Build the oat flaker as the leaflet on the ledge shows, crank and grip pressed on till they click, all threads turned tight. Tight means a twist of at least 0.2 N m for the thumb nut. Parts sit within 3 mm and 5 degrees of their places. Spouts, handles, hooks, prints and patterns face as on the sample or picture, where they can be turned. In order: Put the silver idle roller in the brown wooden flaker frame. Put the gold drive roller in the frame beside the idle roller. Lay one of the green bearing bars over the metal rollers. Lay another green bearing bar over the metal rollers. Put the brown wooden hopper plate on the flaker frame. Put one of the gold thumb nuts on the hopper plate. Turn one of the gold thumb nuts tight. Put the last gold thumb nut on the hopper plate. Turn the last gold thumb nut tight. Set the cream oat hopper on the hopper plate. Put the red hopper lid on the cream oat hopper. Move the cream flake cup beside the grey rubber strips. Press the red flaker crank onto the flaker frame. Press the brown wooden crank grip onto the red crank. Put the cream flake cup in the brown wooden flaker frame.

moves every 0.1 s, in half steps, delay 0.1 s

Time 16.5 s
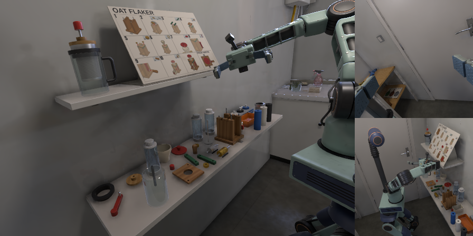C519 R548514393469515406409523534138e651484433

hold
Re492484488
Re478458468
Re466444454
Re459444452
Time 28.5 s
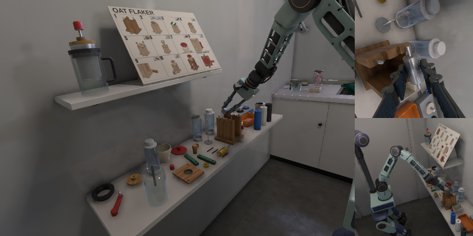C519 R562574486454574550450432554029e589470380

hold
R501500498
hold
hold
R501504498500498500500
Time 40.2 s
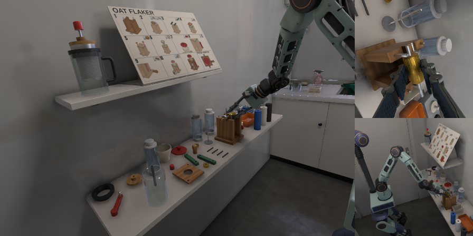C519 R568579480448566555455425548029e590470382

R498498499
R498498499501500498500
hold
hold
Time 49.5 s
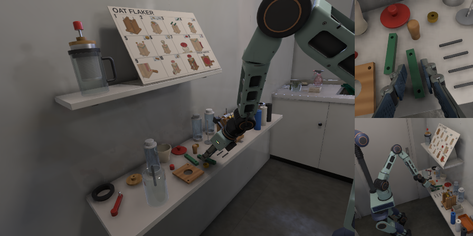C519 R522611434456576548573499568032e556483354

R497500501
hold
R500500500500500500477
hold
R500500500
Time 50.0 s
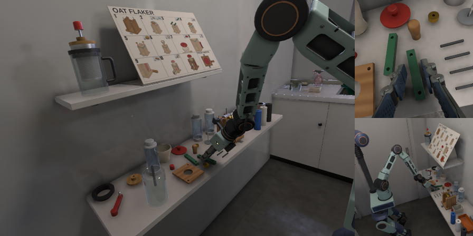C519 R522612435456576548573500568032e555485354

hold
hold
hold
hold
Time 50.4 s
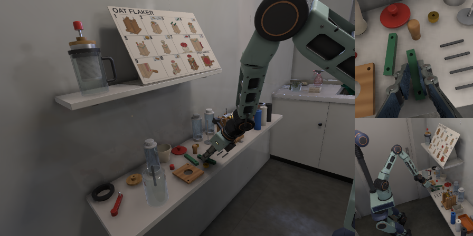C519 R522612435456576548573500568017e555485354

hold
R501484498
R507466494
R517452485
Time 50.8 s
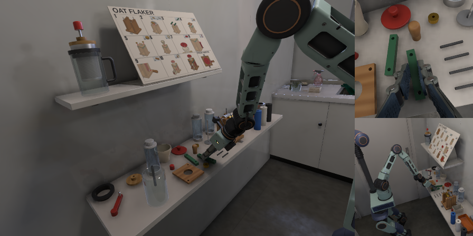C519 R522609434456576548573500568017e556484354

R531448482
R540444503
R548444530
R551440550500500500500
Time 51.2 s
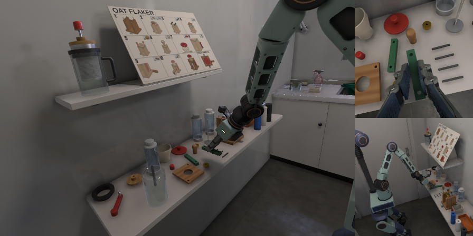C519 R529598433456576548573499568017e567473352

R551436557
R547434561
R541434566
R537434569
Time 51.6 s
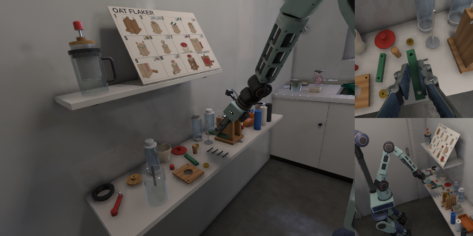C519 R541583446456576548574499568017e585463359

R535434570502498501500e550486515
R535438576
R534446578500500500500
R536460579
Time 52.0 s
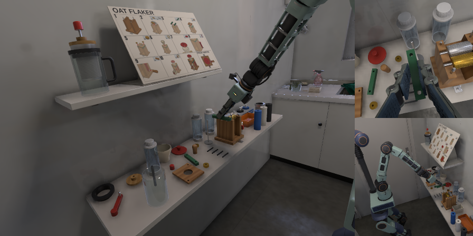C519 R549569462456575548573499568017e597460364

R535474574
R529494557
R522508537
R510508517
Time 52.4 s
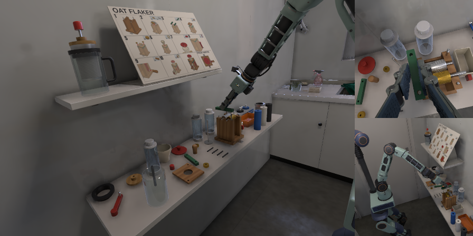C519 R556565476456576548573499568017e595462370

hold
hold
hold
hold
